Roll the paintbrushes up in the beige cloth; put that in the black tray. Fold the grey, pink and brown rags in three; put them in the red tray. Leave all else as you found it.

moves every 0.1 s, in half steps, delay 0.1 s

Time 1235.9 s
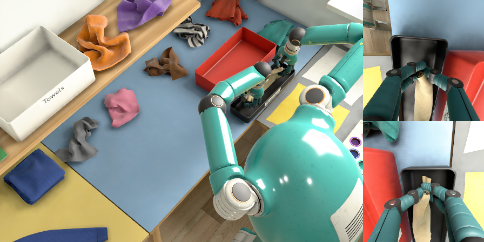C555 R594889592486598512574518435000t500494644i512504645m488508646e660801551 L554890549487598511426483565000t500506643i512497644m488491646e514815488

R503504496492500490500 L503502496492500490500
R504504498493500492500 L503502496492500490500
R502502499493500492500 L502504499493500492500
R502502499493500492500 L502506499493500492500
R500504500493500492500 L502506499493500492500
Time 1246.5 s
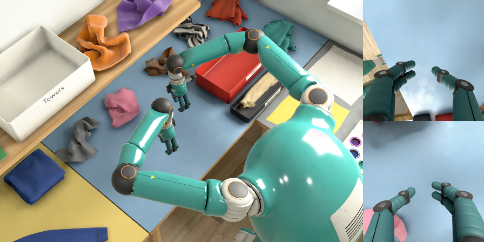C555 R482881545501600499553499415033t500475646i512524647m488525647e553813559 L471873488500600500447500585032t500525646i512475647m488476647e448806417

hold
L500500500
hold
hold
B502503504
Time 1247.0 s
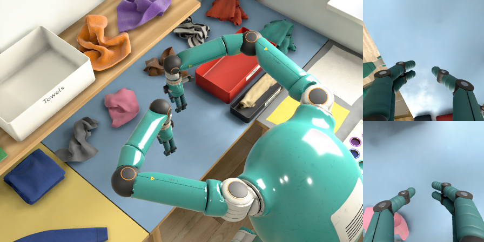C555 R481882545501600499553499415033t500475646i512525647m488525647e553813559 L471873488500600500448500585032t500525646i512475647m488476647e448806417

B506509511
B510516518
B514523525
B517528531
B519531535
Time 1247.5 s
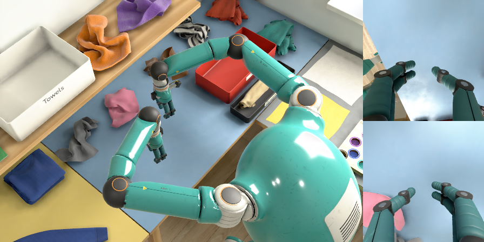C555 R463882533500600499559499419033t500475646i512525647m488525647e533813553 L457873476500600500441500581032t500525646i512475647m488476647e440806403

R499500498 B520534538
B521535540
B521535540
B520534538
B518531535
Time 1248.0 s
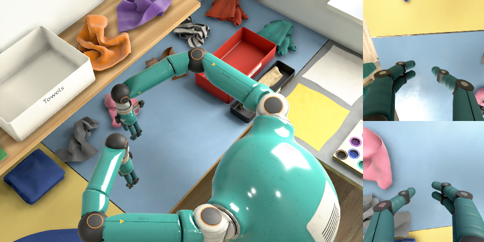C555 R429882507501600499570499429033t500475646i512525647m488525647e496813537 L432873449500600500430500572032t500525646i512475647m488476647e426806375

B516527531
B513522525
B510516518
B506509511
hold
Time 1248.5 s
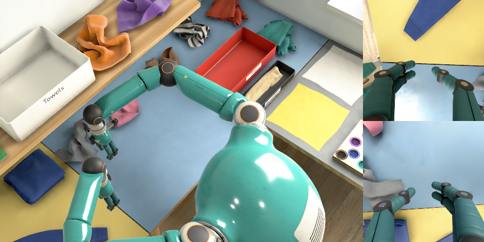C555 R412882489501600499576499435033t500475646i512525647m488525647e476813525 L419873432500600500424500565032t500525646i512475647m488476647e420806358

hold
hold
hold
hold
hold
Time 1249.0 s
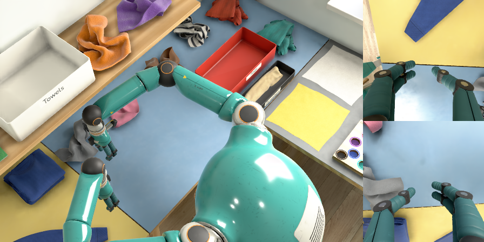C555 R412882490501600499576499435033t500475646i512525647m488525647e477813525 L420873432500600500424500565032t500525646i512475647m488476647e420806358

hold
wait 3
R492502507
R481504515t500502499i500498499m500499499
R469508522t500502500m500498500
R462512526t500501500i500499500m500499500
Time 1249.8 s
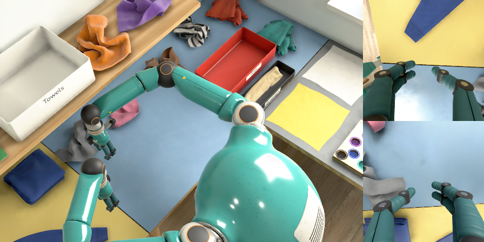C555 R410882492501600499576499435031t500475645i512524647m488524646e475814523 L420873432500600500424500565032t500525646i512475647m488476647e420806358

R458514527t500503499i500497499m500497499
R459516529t500502500i500497500m500497500
R463522527t500503499i500498499
R466528525t500501500i500499500
R471534523t500502500i500499500m500498500
